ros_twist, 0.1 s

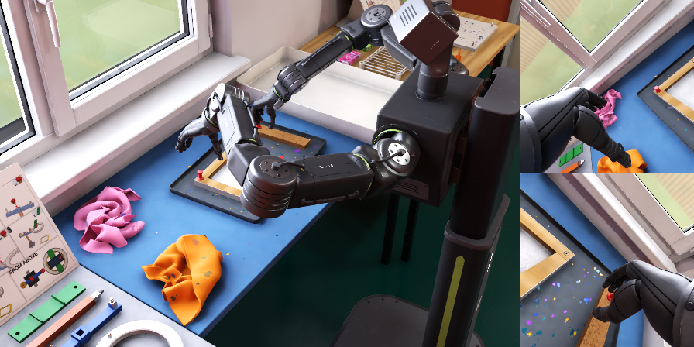R 594 -160 70, -1 0 -100, 100 1 -1, 35, tips 13 15 105, 18 63 106, 3 63 105, -10 63 103, -23 65 91. L 518 264 256, 0 0 -100, -100 0 0, 81, tips 13 10 103, 18 -89 104, 3 -90 105, -11 -90 102, -24 -88 86. Base. Camera -282 1323 1193, 41 -68 -61, -86 -51 -1

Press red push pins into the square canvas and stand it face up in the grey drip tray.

right_twist: {linear: {x: 0.089, y: -0.071, z: -0.009}, angular: {x: 0.00, y: 0.00, z: 0.00}}
right_gripper: {position: 0.035}
right_thumb: {thumb_x: 0.000, thumb_y: 0.000, thumb_z: 0.000}
right_index: {index_x: 0.000, index_y: 0.000, index_z: 0.000}
right_middle: {middle_x: 0.000, middle_y: 0.000, middle_z: 0.000}
right_ring: {ring_x: 0.000, ring_y: 0.000, ring_z: 0.000}
right_little: {little_x: 0.000, little_y: 0.000, little_z: 0.000}
left_twist: {linear: {x: 0.000, y: 0.000, z: 0.000}, angular: {x: 0.00, y: 0.00, z: 0.00}}
left_gripper: {position: 0.081}
left_thumb: {thumb_x: 0.000, thumb_y: 0.000, thumb_z: 0.000}
left_index: {index_x: 0.000, index_y: 0.000, index_z: 0.000}
left_middle: {middle_x: 0.000, middle_y: 0.000, middle_z: 0.000}
left_ring: {ring_x: 0.000, ring_y: 0.000, ring_z: 0.000}
left_little: {little_x: 0.000, little_y: 0.000, little_z: 0.000}
cmd_vel: {linear: {x: 0.000, y: 0.000}, angular: {z: 0.00}}
